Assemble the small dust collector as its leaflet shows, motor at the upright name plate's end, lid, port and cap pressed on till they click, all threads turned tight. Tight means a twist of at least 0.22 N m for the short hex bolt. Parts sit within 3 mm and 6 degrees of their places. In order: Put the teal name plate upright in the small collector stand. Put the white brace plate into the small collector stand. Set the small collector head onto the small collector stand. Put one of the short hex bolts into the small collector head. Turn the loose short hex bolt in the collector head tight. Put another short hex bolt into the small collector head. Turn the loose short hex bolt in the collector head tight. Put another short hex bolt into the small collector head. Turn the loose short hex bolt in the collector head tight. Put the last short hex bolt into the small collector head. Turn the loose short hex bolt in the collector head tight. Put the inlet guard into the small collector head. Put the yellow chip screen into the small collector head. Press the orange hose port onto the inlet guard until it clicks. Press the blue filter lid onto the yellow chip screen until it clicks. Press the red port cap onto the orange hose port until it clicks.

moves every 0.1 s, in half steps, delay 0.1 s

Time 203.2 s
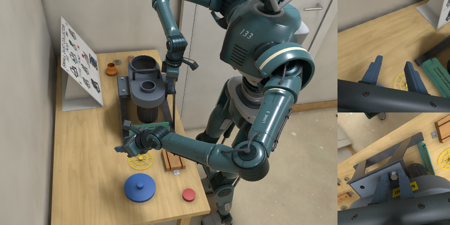C546 R515718496495600502506502400019e498638563 L472727425440569539554499584045e565663365

R498500501506394498500e500482493
R500500500506394498500
R500500500503398498500
R500500500503416498500
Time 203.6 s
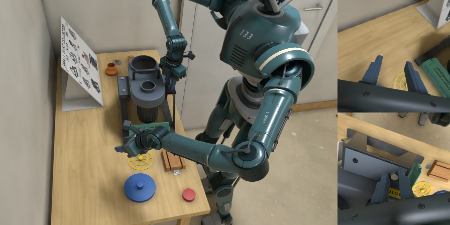C546 R514718496495600502569505428019e498635563 L472728426440569539554499584045e565663365

R500500500502440499490
R500498500502468499500
hold
hold
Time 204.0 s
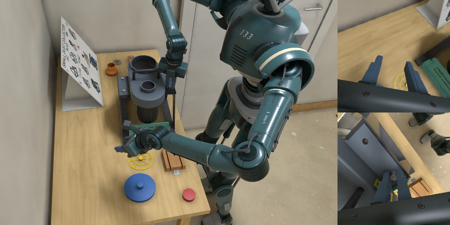C546 R515718496495600501597505477013e498634563 L472727425440569539554499584045e565663365

hold
R500500500501500502496
R500500500501504502500
R500500500498522501500
R500500500498546501500e500498500
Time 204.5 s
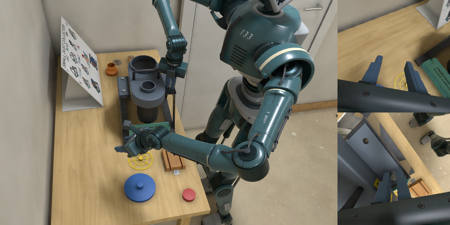C546 R515718496495600501597505477012e498634562 L472727425440569539554499584045e565663365

R500500500497574502500
R498500501497594502500
R498500501495604503500
R498500501495606503500
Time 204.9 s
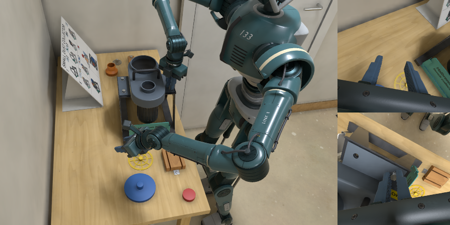C546 R515718496495600501573504432012e498635563 L472727425440569539554499584045e565663365

R498500501497608502500e500508503
R498500501497606502500
R498500501497606502500
R498500501495606503500
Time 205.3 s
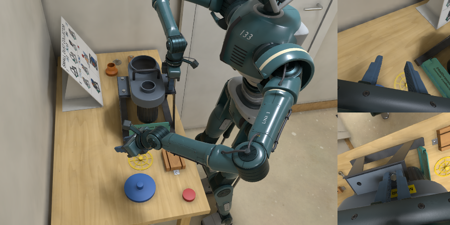C546 R515718496496600502501502400012e498638563 L472727425440569539554499584045e565663365

R498500501495608503500e500508507
R498500501495606503500
R500500503497606502500
R500500503496606501500
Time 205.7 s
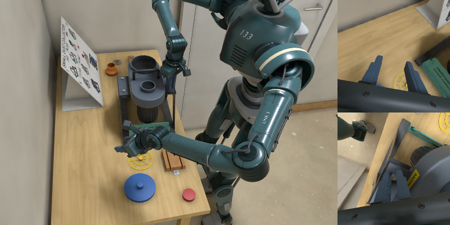C546 R515718496495600502428498430012e498641564 L472727425440569539554499584045e565663365

R500500503495606503500e501512509
R500500503495606503500
R500500503497606502500
R500500503497606502500e501510504
